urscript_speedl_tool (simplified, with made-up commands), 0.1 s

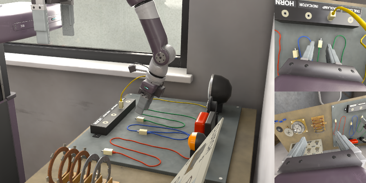R -190 137 779, 0 100 0, 34 0 94, 94. L 14 476 1136, -33 93 17, 45 0 89, 40. Base. Camera 531, 0 34 94, 100 1 0

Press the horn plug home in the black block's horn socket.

right: speedl(in_tool([0.000, 0.000, 0.000, 0.00, 0.00, 0.00]), a=5)
right: rq_move(0)
left: speedl(in_tool([-0.010, 0.004, 0.049, 0.03, 0.01, -0.08]), a=5)
left: rq_move(158)
set_base([0.000, 0.000, 0.00])
